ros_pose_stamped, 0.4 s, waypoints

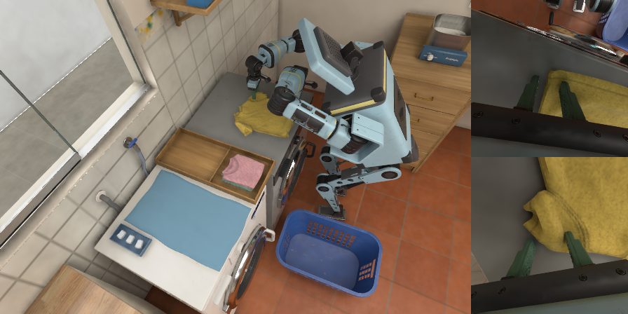R 595 -133 864, 0 0 -100, 6 100 0, 50. L 353 -99 864, -1 0 -100, 7 100 0, 34. Base. Camera 244 1070 2023, 24 -53 -82, -95 -28 -10
right_pose: {position: {x: 0.5954, y: -0.1329, z: 0.8644}, orientation: {x: 0.029, y: 1.000, z: -0.002, w: 0.000}}
right_gripper: {position: 0.0499}
left_pose: {position: {x: 0.3532, y: -0.0988, z: 0.8644}, orientation: {x: -0.033, y: -0.999, z: 0.001, w: 0.003}}
left_gripper: {position: 0.0339}
base: {forward: 0.0000, left: 0.0000, turn_left: 0.000}

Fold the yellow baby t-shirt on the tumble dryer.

right_pose: {position: {x: 0.5953, y: -0.1297, z: 0.8623}, orientation: {x: 0.033, y: 0.999, z: -0.002, w: 0.000}}
right_gripper: {position: 0.0299}
left_pose: {position: {x: 0.3531, y: -0.0964, z: 0.8633}, orientation: {x: -0.033, y: -0.999, z: 0.000, w: 0.002}}
left_gripper: {position: 0.0173}
base: {forward: -0.0001, left: -0.0001, turn_left: 0.000}
